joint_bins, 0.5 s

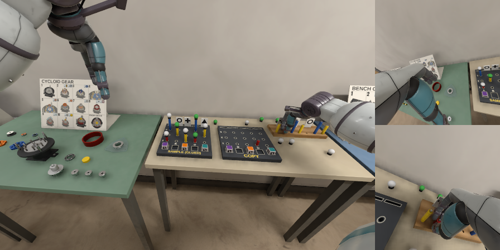R joints -16 71 50 94 50 -61 46, 531 -866 867, 4 -3 -100, 65 -76 5, 6, tips 22 43 153, 34 69 154, 9 70 154. L joints 118 19 -54 105 55 -115 65, 717 -41 1208, 0 0 -100, -100 0 0, 119, tips 22 14 152, 30 -130 154, 6 -130 154. Torso joints 383. Base. Camera 229 -45 1352, 71 -42 -56, -50 -86 0

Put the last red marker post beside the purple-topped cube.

125 129 144 134 134 115 121 0 129 134 126 127 126 127 128 125 127 128 128 128 128 128 128 128 255 128 128 128 128 128 128 128 128 128 128 128 128 128
